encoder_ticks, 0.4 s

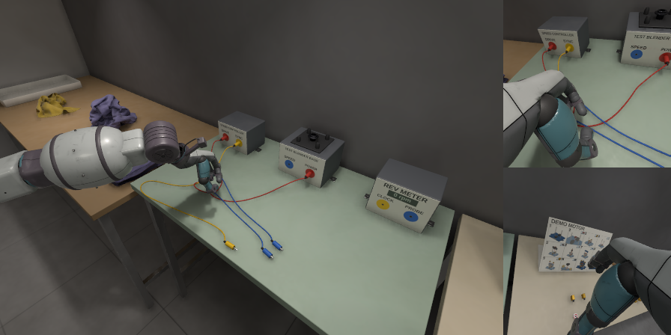R joints 154 57 -80 100 75 -111 68, 714 -366 1269, 0 0 -100, 82 -57 0, 119, tips 21 -14 152, 30 130 154, 6 130 155. L joints 123 77 -83 112 70 -67 82, 746 399 944, 9 -41 -91, -82 -55 16, 12, tips 24 -35 133, 26 -81 135, 8 -54 92. Torso joints 310. Base. Camera 340 -84 1485, 61 51 -60, 63 -77 -1
3798,2695,1132,3189,2896,789,2825,119,21,-14,152,30,130,154,6,130,155,3447,2919,1105,3323,2850,1283,2981,12,24,-35,133,26,-81,135,8,-54,92,310,0,0,2048

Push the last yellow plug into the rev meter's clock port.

3798,2694,1132,3190,2896,789,2825,119,21,-14,152,30,130,154,6,130,155,3412,2955,1115,3408,2925,1348,2838,12,24,-35,133,26,-81,136,8,-54,93,310,0,0,2048
